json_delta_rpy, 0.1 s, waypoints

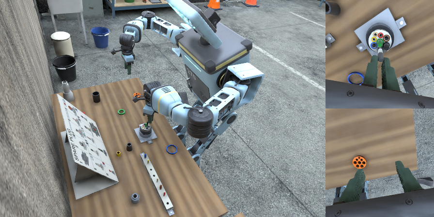R 407 -346 166, 0 0 -100, -1 -100 0, 58. L 425 91 121, 0 0 -100, -69 -72 0, 9. Base. Camera 777 828 954, -37 -64 -67, -90 42 8

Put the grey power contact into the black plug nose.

{"right": {"position": {"x": 0.0, "y": 0.2, "z": 0.6}}, "left": {"position": {"x": 0.0, "y": 0.0, "z": -14.0}, "rotation": {"roll": 0.0, "pitch": -0.2, "yaw": 0.0}, "grip": 0.06}, "base": {"forward": -0.6, "left": -0.4, "turn_left": 0.0}}
